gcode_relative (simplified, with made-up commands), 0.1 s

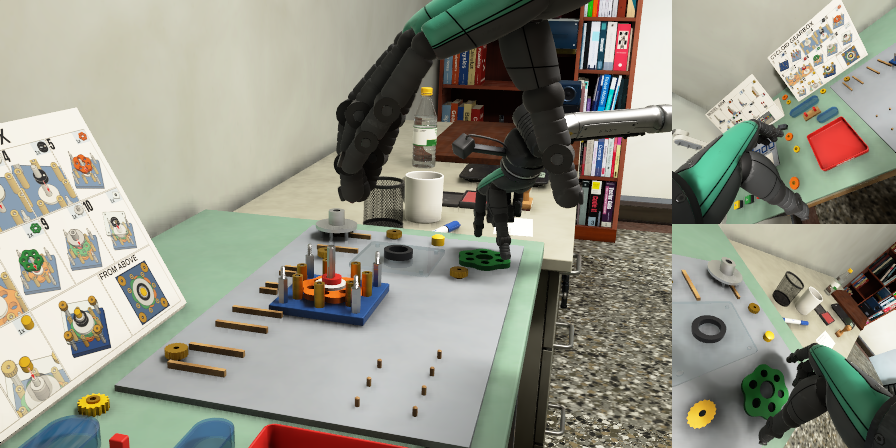R 410 -454 41, 0 1 -100, 38 -92 -1, 72, tips 15 -13 123, 16 105 124, 7 44 74, -10 40 66, -21 39 59. L 423 292 307, 0 0 -100, -100 0 0, 96, tips 15 12 123, 21 -106 124, 4 -106 125, -13 -107 122, -28 -104 102. Base. Camera 401 732 408, 21 -94 -28, -98 -22 1

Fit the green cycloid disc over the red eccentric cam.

T1 G91 G1 X0.3 Y1.0 Z-5.3 A-0.2 B0.0 C0.3 S64.3
T1 M100 (thumb) -0.1 1.9 0.0
T1 M100 (index) 0.4 -1.3 -0.1
